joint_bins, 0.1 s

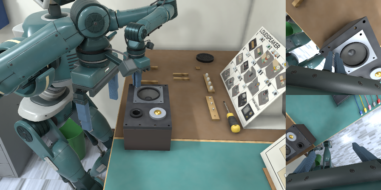R joints 123 63 -89 104 -66 115 -133, 382 -313 309, 0 0 -100, 0 -100 0, 110. L joints 102 31 -90 129 -79 88 158, 301 72 136, 1 -1 -100, 87 -50 1, 8. Torso joints 320. Base. Camera 638 -690 656, -31 76 -57, 93 38 0

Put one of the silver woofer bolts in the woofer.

128 128 128 128 128 128 128 255 127 128 127 128 127 128 128 0 128 128 128 128
